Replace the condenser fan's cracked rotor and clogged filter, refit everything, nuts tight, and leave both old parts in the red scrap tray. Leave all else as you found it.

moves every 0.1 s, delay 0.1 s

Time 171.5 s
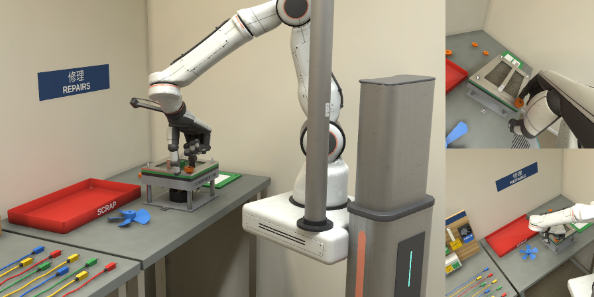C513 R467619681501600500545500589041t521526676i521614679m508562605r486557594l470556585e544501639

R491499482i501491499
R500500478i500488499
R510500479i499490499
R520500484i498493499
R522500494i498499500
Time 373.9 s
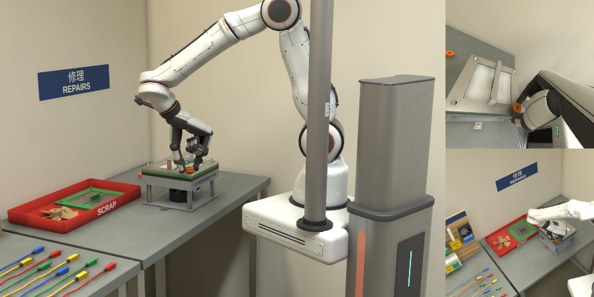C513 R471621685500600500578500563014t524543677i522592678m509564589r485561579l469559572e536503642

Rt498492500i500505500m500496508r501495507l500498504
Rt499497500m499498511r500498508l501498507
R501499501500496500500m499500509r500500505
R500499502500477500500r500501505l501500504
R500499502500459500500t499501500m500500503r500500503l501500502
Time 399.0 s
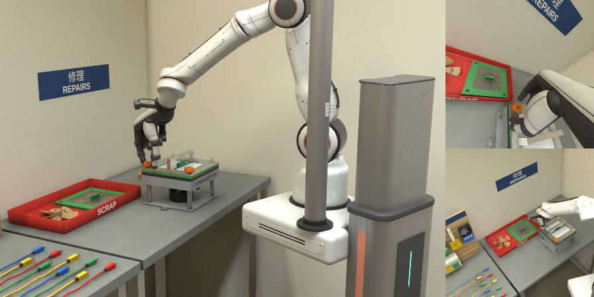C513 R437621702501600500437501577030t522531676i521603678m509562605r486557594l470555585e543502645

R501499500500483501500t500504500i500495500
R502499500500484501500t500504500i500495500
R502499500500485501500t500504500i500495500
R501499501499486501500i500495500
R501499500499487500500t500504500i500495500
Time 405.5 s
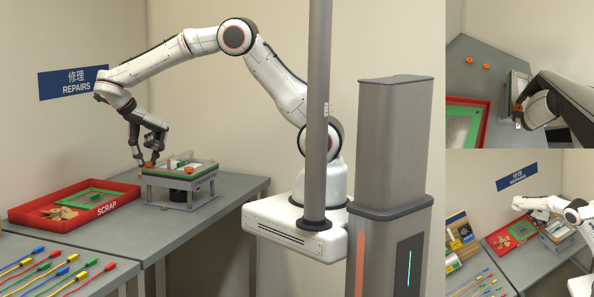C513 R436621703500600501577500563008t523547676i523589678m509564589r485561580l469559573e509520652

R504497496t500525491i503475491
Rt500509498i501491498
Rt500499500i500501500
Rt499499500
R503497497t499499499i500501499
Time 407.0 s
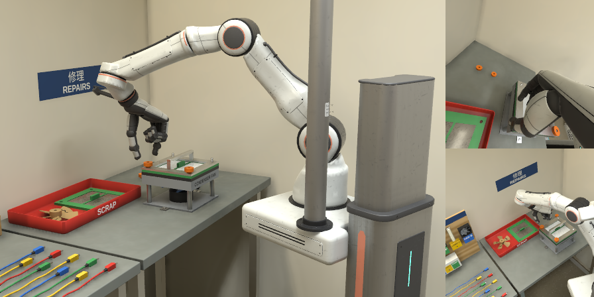C513 R434617717501600499567500575031t521530676i522603678m509562604r486557592l469556583e509521655

R491520548501485501500l500499501
R491520548501486501500m500500501l500499501
R491521549501486502500
R491521550502486502500
R491521549502486501500
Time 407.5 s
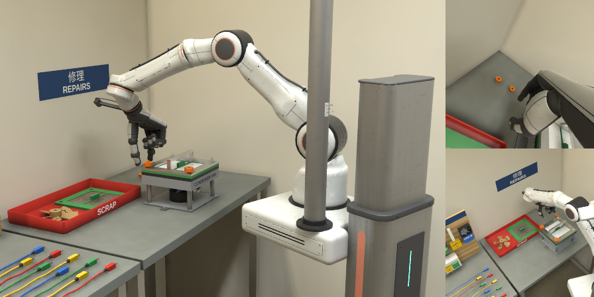C513 R427631746501600499542501591030t521530676i522603678m509562605r486557594l469555585e504531668

R491521548502485501500
R491522549501485502500
R491520547501486502500
R491519545502487502500
R493516538502489502500
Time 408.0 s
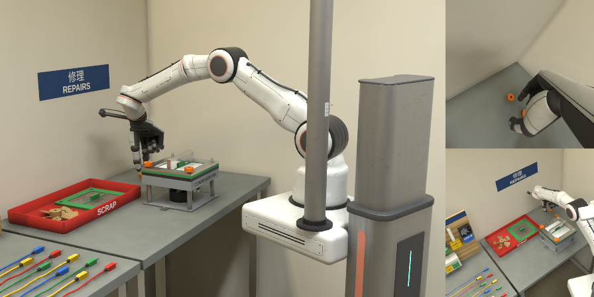C513 R422642771502600499516501599030t521530676i522603678m509562605r486557594l469555585e501545681

R496511528501492502500
R498504514501496502500
hold
R500499499
hold
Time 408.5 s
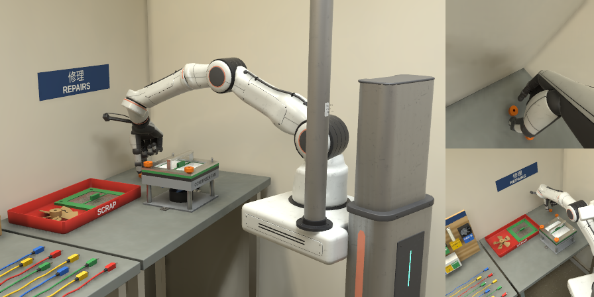C513 R420646779500600499509501600030t521531676i522603678m509562605r486557594l469555585e501550685

hold
hold
R502505499t500504500i500495500
R502511500
R502513500i500495500
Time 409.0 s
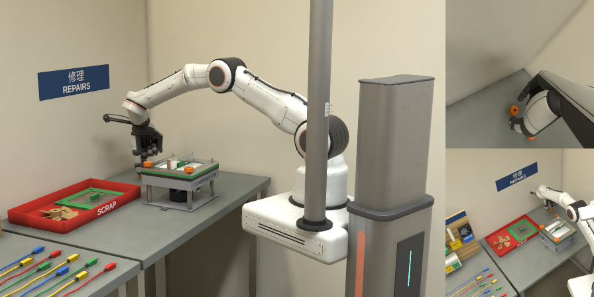C513 R420647779500600500509500600027t521532676i522601678m509562605r486557594l469555585e501550685

R502509500t500503501i500495500
R502505500i500495500
R501503500t500504500i500495500
R501501500t500506500i500495500
Rt500506500i500495500
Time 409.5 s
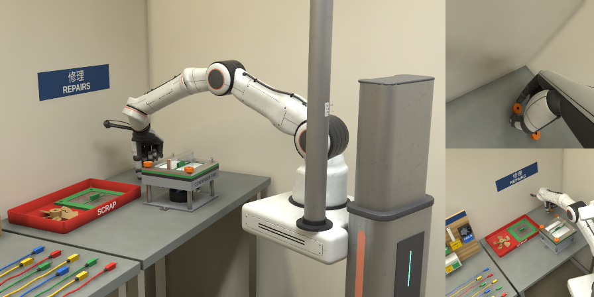C513 R420652779500600500509500600018t522538677i522593678m509562605r486557594l469555585e500552686

Rt500505500i500494500
Rt500505500i500494500
Rt500501500i500498500
Rt500508498i500493498m500500499r500500498l501500499
Rt501515495i502486495m500500495r500500496l501501496
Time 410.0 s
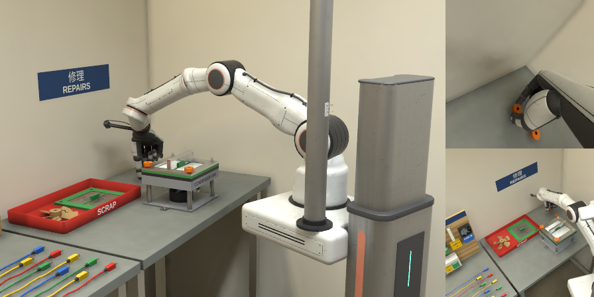C513 R420652779500600500509500600012t522542677i522589679m509562605r486557594l469555584e500552686

Rt501520494i503481494r500500496
Ri503482494m500500495r500500496l501501496
R501498499t501519495i503481494m500500496r500500496l501501497
R501493499m500500496r500501496l501501497
R502487499501501500500m500500496r500501496l500501497
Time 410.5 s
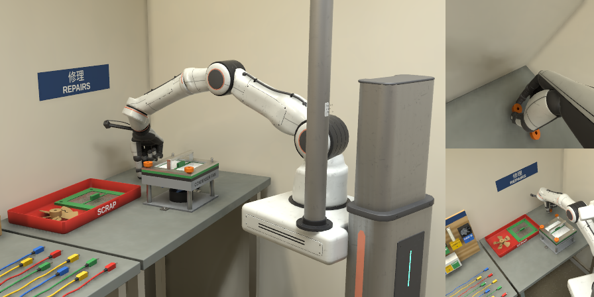C513 R420652779500600500509500600010t522544676i522587678m509562599r486557588l470557579e500552686

R505478495501503500500m500500496r500501496l500501497
R509471489500505500500m500500496r500501496l500501497
R517467479499506500500m500500496r500501496l500501497
R523466471499507500500m500500496r500501497l500501497
R527467466500508499500
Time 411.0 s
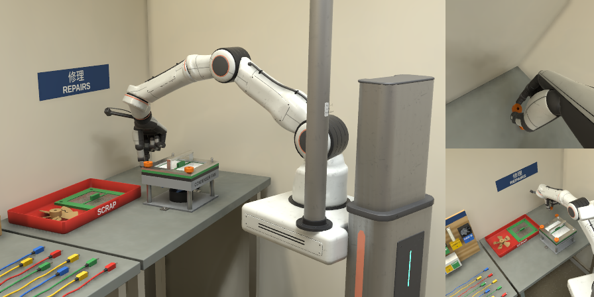C513 R426637771499600501518500598010t522544677i522588678m509562592r486559581l469559574e505537679

R528468464500508499500m500501497r499502498
R528471464499508499500
R529471464498508499500
R529471463498508499500
R529472464499508499500
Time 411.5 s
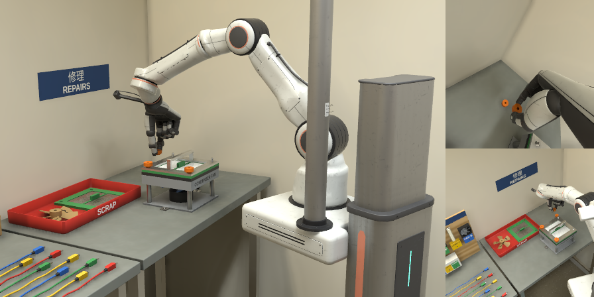C513 R440622754499600501531499595010t522544677i522588678m509563589r485560580l469559572e515521669

R527476465499507498500
R525481468498506498500
R519492476498505499500
R513503484499504499500
R507509492499503499500
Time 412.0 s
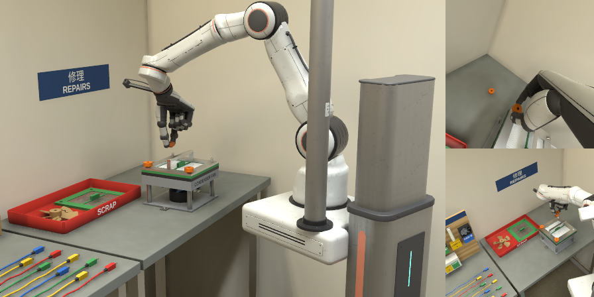C513 R453613737499600501543499591010t522544677i522588678m509563589r485560580l469559572e527509657

R503509497499502499500
R502505499
hold
hold
R502499500
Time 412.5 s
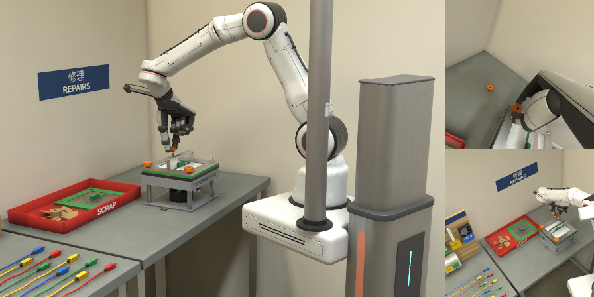C513 R453616737500600500544500590010t522544677i522588678m509563589r485560580l469559572e526510658

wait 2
R501500500
hold
R501501500
R502501500
R502503500
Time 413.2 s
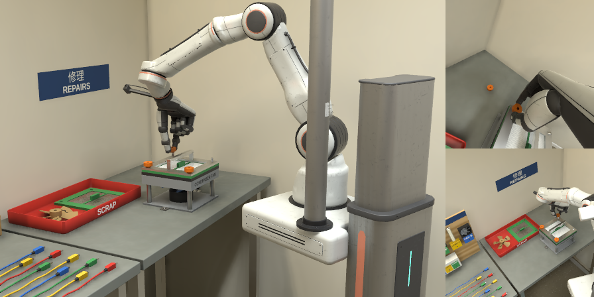C513 R453617737500600500544500590010t522544677i522588678m509563589r485560580l469559572e526510658

R501504500
R501505500
R502507499
hold
hold
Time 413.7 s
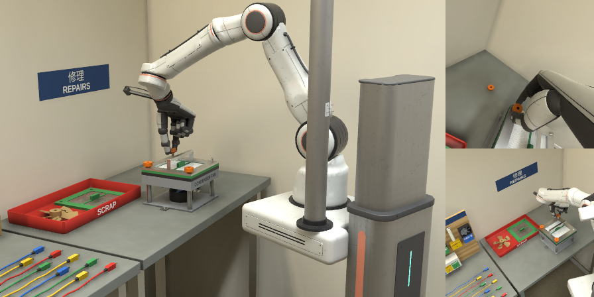C513 R453619737500600500544500590010t522544676i522588678m509563589r485560580l469559572e525511658

hold
hold
Rt501514496i502485495
Rt500505499i500495499
Rt500499500i500501500
Rt500498500i500501500
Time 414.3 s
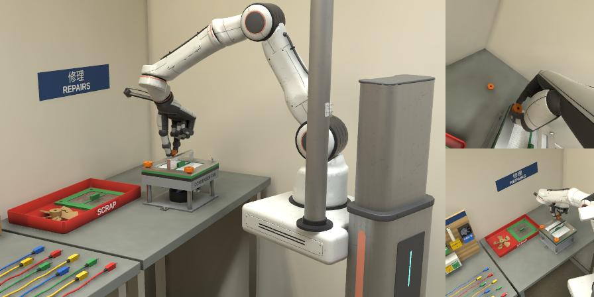C513 R453619737500600500544500590011t521544677i522590679m509563589r485560580l469559572e525511658

Rt500498500i500501500
R501499500t500497500i500501500
Rt500495500i500505499m500499503r500499502l500499502
Rt500490500i500511499r501496504l500500504
Rt501486500i500515500m500500508r500498508l500499505
Rt500488500m500500509r500499506l501497508
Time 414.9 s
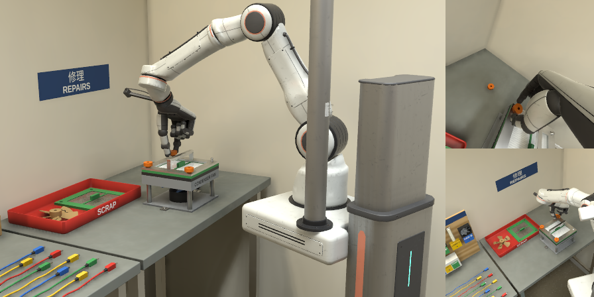C513 R453620737500600500544500590024t521535677i522599678m509562592r486557583l469559575e525511659

Rt500493500m499500509r500500504
Rm499500508r500500503l501499503
Rm500500506r500500503l501500503
Rr500500503
R501499499i499500500r500500503
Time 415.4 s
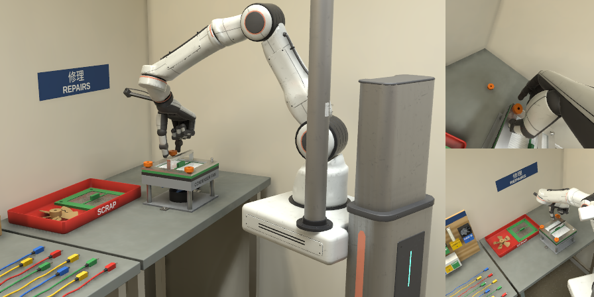C513 R453620737500600500544500590038t521526677i522607678m509562605r486557590l470556583e525511659

R498497493r500500503
R495496487
R495496487
R498498490l500499501
R505499489
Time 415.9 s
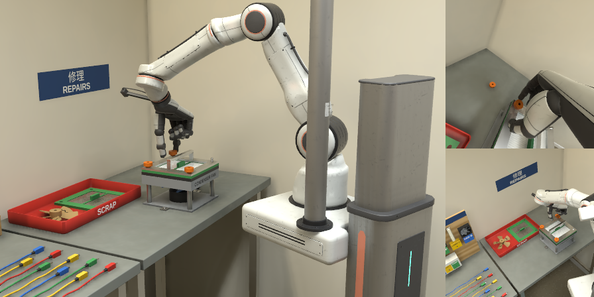C513 R451619733500600501544499590038t521526677i521608678m509562605r486557594l470556584e525511657

R510500485
R507499480i501493499
R499499479i501491499
R489499483i502489499
R481500489i502489499
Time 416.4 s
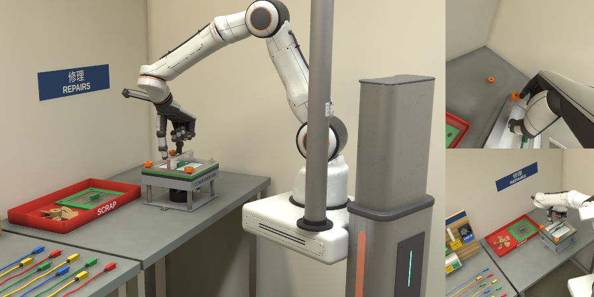C513 R453619724500600501545499589040t521526677i520611678m509562605r486557594l469555585e527509653

R479500499i502492499
R480500508i502496500
R488500515i500502501
R495499519i499505501
R505498519
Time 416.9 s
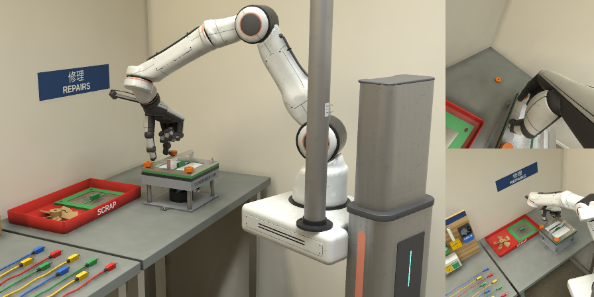C513 R444619725501600500544499590035t521526677i522602678m509562605r486557594l469555585e521513655

R513498516500500501500
R519498508
R522499500i499503500
R522500491
R517501484
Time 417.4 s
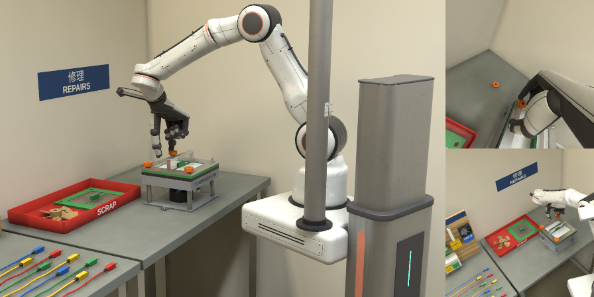C513 R450618732500600500544500590039t521526677i522611678m509562605r486557594l469555585e526510656

R507501479
R499501478i500493500
R489500482i501491500
R482500488i502489499
R478499498i503490499
